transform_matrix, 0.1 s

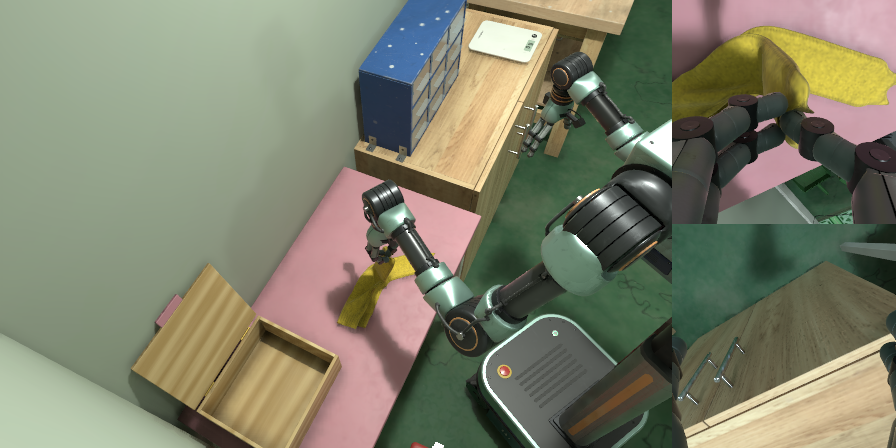R 476 -199 130, 0 0 -100, 0 100 0, 126, tips 0 -75 146, 12 74 147, -12 74 147. L 447 377 125, 0 0 -100, -13 -99 0, 0, tips 0 6 143, 12 -6 145, -12 -6 145. Base. Camera -74 718 1246, 50 -22 -84, -54 -83 -11
right matrix: -1.000 -0.001 -0.002 0.476 -0.001 1.000 -0.001 -0.199 0.002 -0.001 -1.000 0.130; gripper: 0.126; thumb: 0.000 -0.075 0.146; index: 0.012 0.074 0.147; middle: -0.012 0.074 0.147
left matrix: 0.991 -0.132 -0.001 0.447 -0.132 -0.991 0.000 0.377 -0.001 0.000 -1.000 0.125; gripper: 0.000; thumb: 0.000 0.006 0.143; index: 0.012 -0.006 0.145; middle: -0.012 -0.006 0.145
base: 0.000 0.000 0.000

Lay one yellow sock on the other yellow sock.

right matrix: -1.000 -0.001 -0.001 0.476 -0.001 1.000 0.000 -0.199 0.001 0.000 -1.000 0.130
left matrix: 0.961 -0.277 -0.002 0.441 -0.277 -0.961 -0.001 0.340 -0.002 0.001 -1.000 0.090; thumb: 0.000 0.001 0.141; index: 0.012 -0.001 0.143; middle: -0.012 -0.001 0.143
